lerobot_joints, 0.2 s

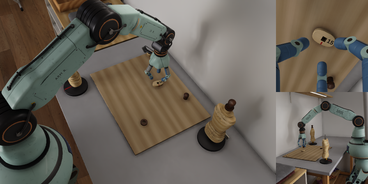R joints 2 53 73 0 49 23, 615 -21 80, 1 -1 -100, 91 -41 1, 46, tips 0 -31 147, 26 15 147, -27 16 147. Torso joints 311. Base. Camera 3 -503 961, 43 43 -80, 73 -68 2
{"j1.pos": 1.7, "j2.pos": 52.8, "j3.pos": 72.5, "j4.pos": -0.2, "j5.pos": 49.2, "j6.pos": 22.5, "grip.pos": 32, "thumb_x.pos": 0.0, "thumb_y.pos": -31.4, "thumb_z.pos": 146.7, "index_x.pos": 26.4, "index_y.pos": 15.3, "index_z.pos": 146.8, "middle_x.pos": -27.0, "middle_y.pos": 15.6, "middle_z.pos": 146.5, "t1.pos": 310.8, "forward.pos": 0.0, "left.pos": 0.0, "turn_left.pos": 0.0}

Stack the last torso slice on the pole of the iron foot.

{"j1.pos": 1.7, "j2.pos": 53.8, "j3.pos": 72.3, "j4.pos": -0.3, "j5.pos": 48.3, "j6.pos": 22.6, "grip.pos": 32, "thumb_x.pos": 0.0, "thumb_y.pos": -30.9, "thumb_z.pos": 146.0, "index_x.pos": 26.6, "index_y.pos": 15.5, "index_z.pos": 146.9, "middle_x.pos": -26.6, "middle_y.pos": 16.0, "middle_z.pos": 146.6, "t1.pos": 310.7, "forward.pos": 0.0, "left.pos": 0.0, "turn_left.pos": 0.0}
